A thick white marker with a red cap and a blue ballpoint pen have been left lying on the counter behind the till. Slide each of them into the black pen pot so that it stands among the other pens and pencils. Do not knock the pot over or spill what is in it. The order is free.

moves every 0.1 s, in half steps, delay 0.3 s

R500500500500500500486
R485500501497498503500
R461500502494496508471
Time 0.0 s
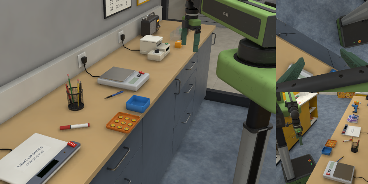C527 R563629623500600500536500407110e569562598

R419498503489492516500
R377494504481488525484
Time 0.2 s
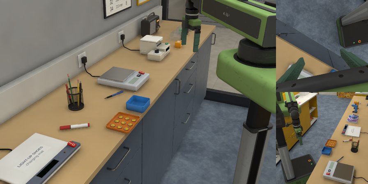C527 R563629623500600500536500407103e569562599

R346488506477484533500
R332480508474482536485
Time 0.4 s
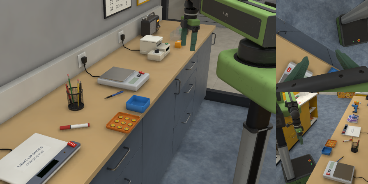C527 R560629623497600498537499407081e568562600

R328474508474482538500
R327466506475482540485
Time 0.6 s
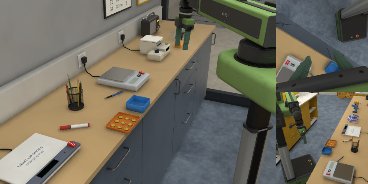C527 R553628623493600494540498408067e564562603

R327460506477484539500
R328456508477484539485
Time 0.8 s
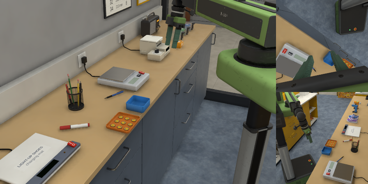C527 R535627624481597484546495411052e557562609

R330450509479484538500
R332446508479484538500
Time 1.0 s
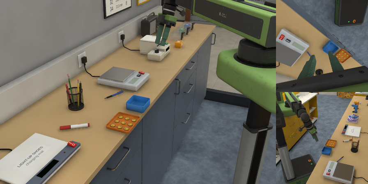C527 R521624625472593477551494414038e550562616

R339444508481486538500
R349444509482486535500
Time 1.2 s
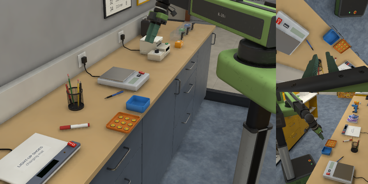C527 R507621626464588469556494417024e542562621

R377450509487490530500
R410462506488492523500
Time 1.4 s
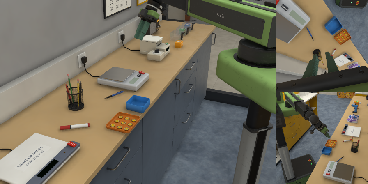C527 R497617626458583464559495420024e534562627

R446474503494496515500
hold
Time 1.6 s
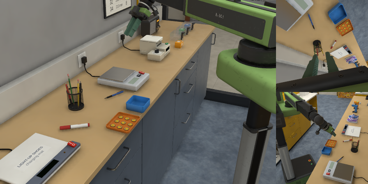C527 R481612627451575456564497423024e526562633

hold
hold
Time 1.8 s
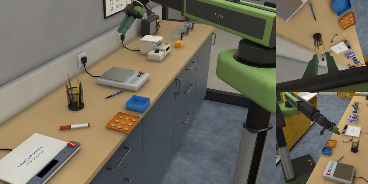C527 R473609628447571453566499425024e521562636

R498498501
hold
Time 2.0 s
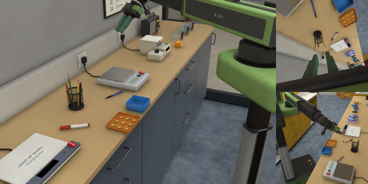C527 R472608628446569452566500425024e519562637

R498500501
R500504500
R500512500e500512500
R500522500e500524500
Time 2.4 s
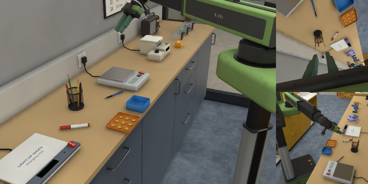C527 R471608628446569452566500425024e519562637

R500534500e500534500
R500544500e500544500
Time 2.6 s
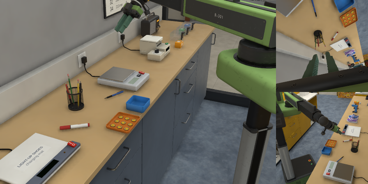C527 R471608628446569453566500425024e519562637

R499554498e499550498
R499562498e497556497
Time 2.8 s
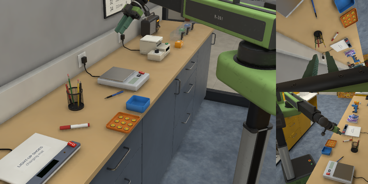C527 R471610628446569453566500425024e519563637

R500570500e494558496
R500570500e495558497
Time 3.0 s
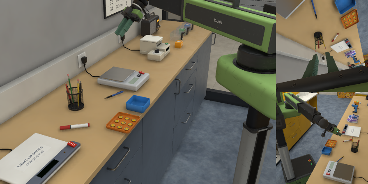C527 R472614628446569453566500425024e519566637

R500568500e497558499
R500564500e498558501
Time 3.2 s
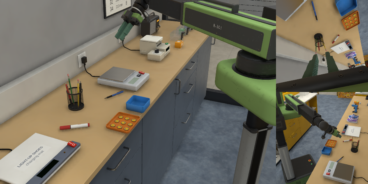C527 R472618628446570453566500425024e519571637

R500562500e500558500
R500564500e498558501
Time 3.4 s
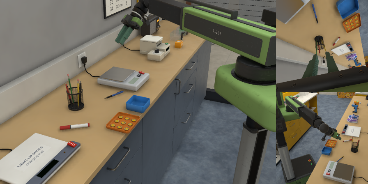C527 R472623628447570453566500425024e518576637

R500564500e498558501
R500564500e497558499
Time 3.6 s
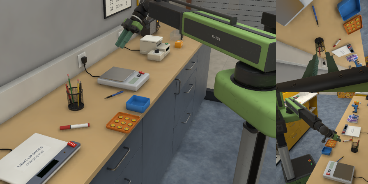C527 R472630628447571453566500425024e518581637

R498564501e497558499
R498564501e497558499
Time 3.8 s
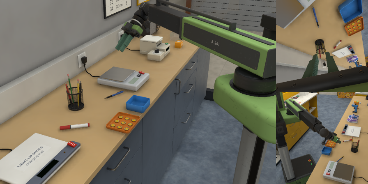C527 R472633628447570453566500425024e518586637

R500564500e497558499
R500564500e499558498
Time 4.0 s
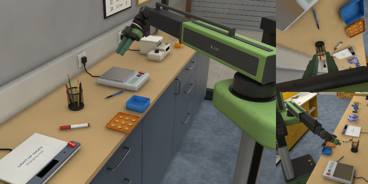C527 R472640628447571453566500425024e518591637

R500564500e499558498
R500564500e499558498
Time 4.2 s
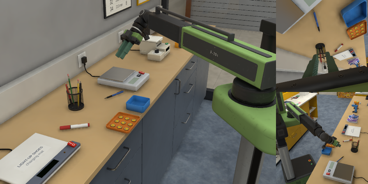C527 R471645628447571453566500425024e518596637

R500564500e500558500
R499562498e500558500
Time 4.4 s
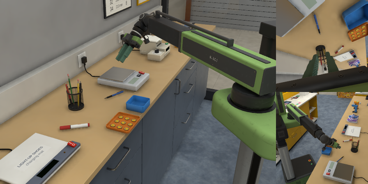C527 R471650628447571453566500425024e518601637

R500564500e500558500
R500564500e499558498
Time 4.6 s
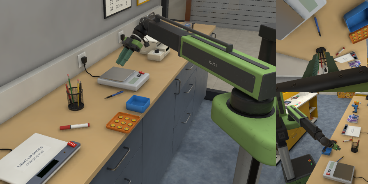C527 R471655628447571453566500425024e518606637

R500564500e500558500
R500562500e500558500
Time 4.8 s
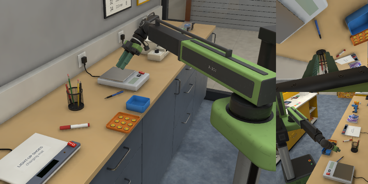C527 R471660628447570453566500425024e518611637

R500564500e500558500
R500564500e500558500
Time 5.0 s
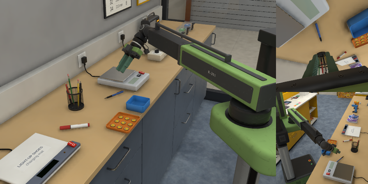C527 R471663628447571453566500425024e518616637

R500562500e500558500
R499558498e501558502
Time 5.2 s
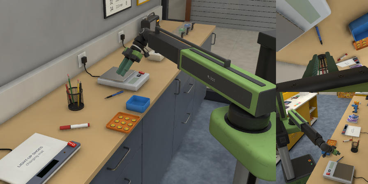C527 R471670628447570453566500425024e518621637

R500550500e503558503
R500540500e503548503
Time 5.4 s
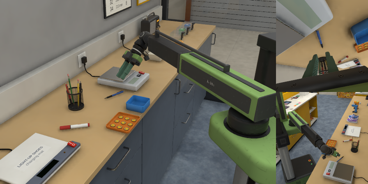C527 R472675628447571453566500425024e518626637

R500528500e501532504
R497516499e501518502
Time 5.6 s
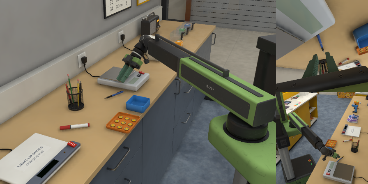C527 R472678628446570453566500425024e518631637

hold
hold
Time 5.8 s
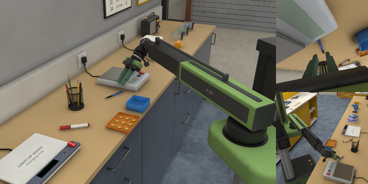C527 R472682628446569453566500425024e519636637

R500500500
hold
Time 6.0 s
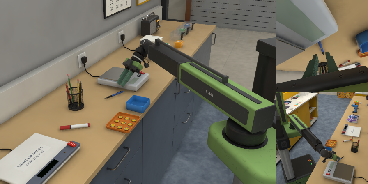C527 R471684628446569452566500425024e519637637

hold
R500518500506500492500
R499536498513500483500
R497552497523500474500
R499556498527500472500
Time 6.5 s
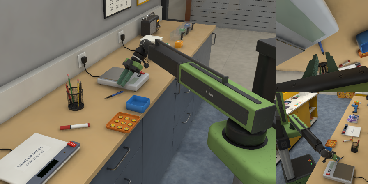C527 R471684628446569453566500425024e519638637

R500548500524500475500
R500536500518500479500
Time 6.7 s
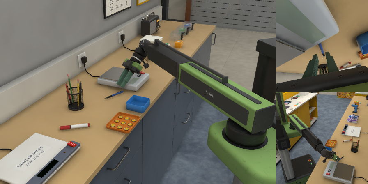C527 R471686628448573454566500425024e517638636

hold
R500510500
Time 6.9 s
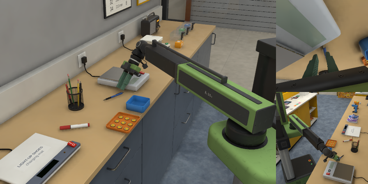C527 R471691628454580460566500425024e514638632

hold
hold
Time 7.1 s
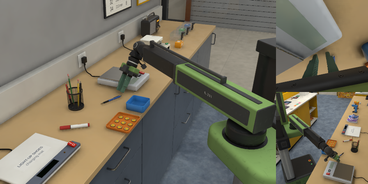C527 R471694628459584464566500425024e511638629

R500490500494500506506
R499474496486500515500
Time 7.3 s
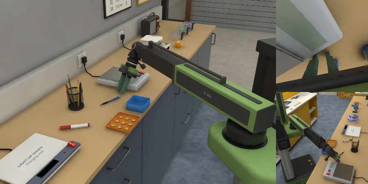C527 R471695628462586466566500425024e509638628

R493450479476500529500
R488432456469498535500
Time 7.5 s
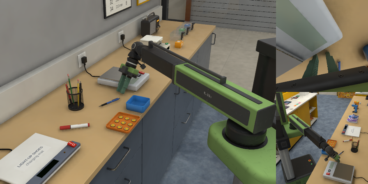C527 R471696628462586467566500425024e509638628

R481440422474498530500
R478462402
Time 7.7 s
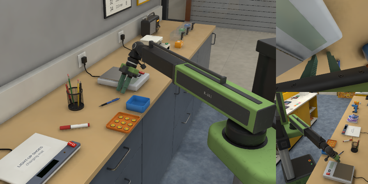C527 R471694627460584464566500425030e511638630

R480484406
R485494427
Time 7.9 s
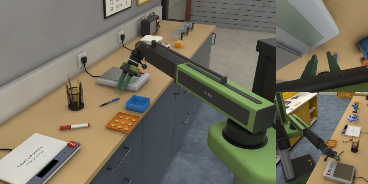C527 R470689625452577458566500425030e515638631

R493498460
hold
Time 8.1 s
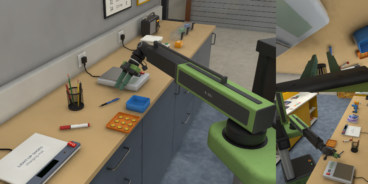C527 R469685617447571453566500425030e516638627

hold
hold
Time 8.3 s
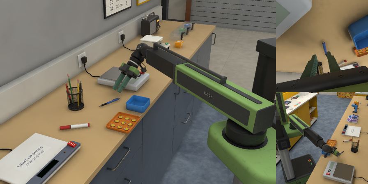C527 R467685610447570453566500425030e515638620

R498516492506500494500
R496534487514500485500
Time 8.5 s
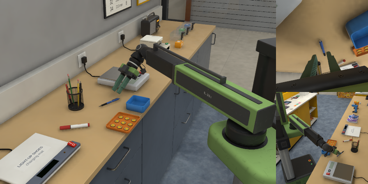C527 R467685608447570453567500425030e515638618

R495550485522500476500
R494554489525500473500
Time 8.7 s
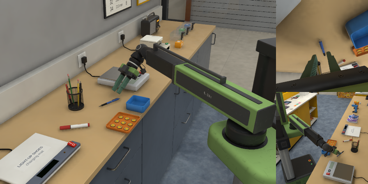C527 R467685608447570452567500425030e515638618

R498548494524500475500
R499534498517500482500
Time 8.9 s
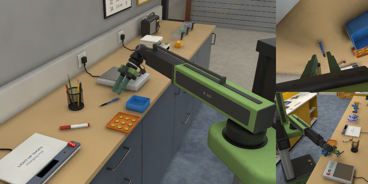C527 R467687607449573455567500425030e514638616

R500520500511500488500
hold
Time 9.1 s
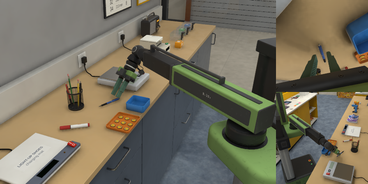C527 R466691606455580460567500425030e510638612

hold
hold
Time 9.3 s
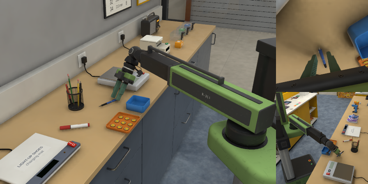C527 R466694605460585465567500425030e507638609

hold
R500500500500500500470
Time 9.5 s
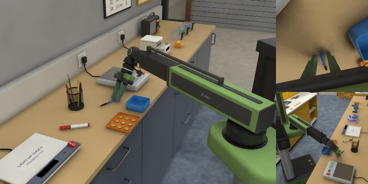C527 R466696606462586466567500425030e506638608

hold
hold
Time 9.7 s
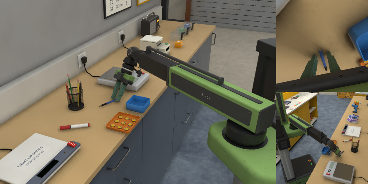C527 R466696606462586467567500425030e506638608

hold
hold
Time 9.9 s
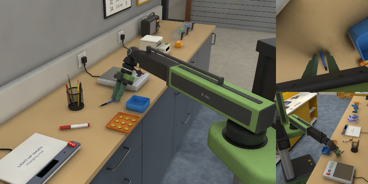C527 R466696606462586467567500425019e506638608

hold
hold
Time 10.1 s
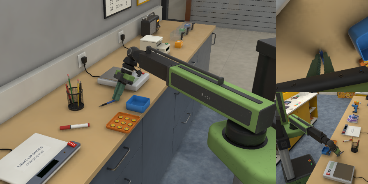C527 R466696606462586467567500425011e506638608

hold
R499488498494500506500
R499474498484502516500
R496448499468510523500
R490426501453522524500
R478418503439540512500
